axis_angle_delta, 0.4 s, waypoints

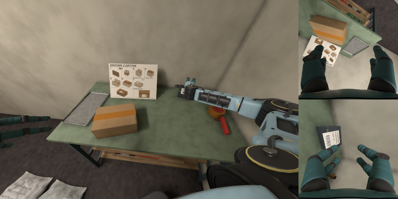R 576 -541 204, 68 -63 -39, 29 -26 92, 45, tips 18 -31 131, 19 30 131, -19 30 131, -19 -30 131. L 443 265 332, 48 -28 -83, 11 96 -26, 112, tips 19 66 131, 19 -66 131, -19 -66 131, -19 66 131. Base. Head -23 43. Camera 130 -33 633, 67 -29 -68, -40 -92 0

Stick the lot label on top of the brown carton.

right position: 1.3 -1.3 -5.5; rotation: -0.71 -0.71 0.01 1.4; gripper: 4.7; thumb: 0.0 0.0 0.0; index: 0.0 0.3 0.0; middle: 0.0 0.1 0.0; ring: 0.0 -0.1 0.0
left position: 0.0 0.0 0.0; thumb: 0.0 0.0 0.0; index: 0.0 0.0 0.0; middle: 0.0 0.0 0.0; ring: 0.0 0.0 0.0
base: 0.0 0.0 0.0
